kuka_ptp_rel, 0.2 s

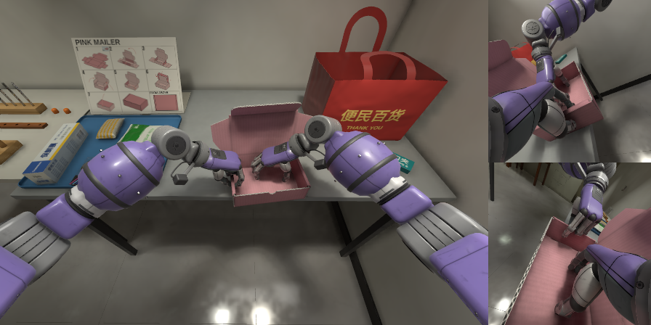R joints 72 28 -44 78 76 -73 -54, 545 -86 777, 1 1 -100, 16 99 1, 72, tips 15 3 124, 21 89 125, 3 91 125, -12 90 121. L joints 70 34 -51 96 74 -61 -33, 505 37 801, 3 -11 -99, -28 95 -11, 0, tips 15 -40 122, 27 -56 122, 6 -46 63, -10 -43 56. Torso joints 389. Base. Head 0 49. Camera 176 0 1266, 66 0 -75, 0 -100 0

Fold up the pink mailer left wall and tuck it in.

R: PTP_REL {A1 0.04, A2 -0.06, A3 0.00, A4 -0.17, A5 0.02, A6 0.00, A7 -0.09}
R: GRIP(56.8)
L: PTP_REL {A1 -1.33, A2 0.57, A3 0.99, A4 -0.02, A5 1.60, A6 1.91, A7 -2.13}
L: SET_index({index_x -0.1, index_y -6.6, index_z 5.0})
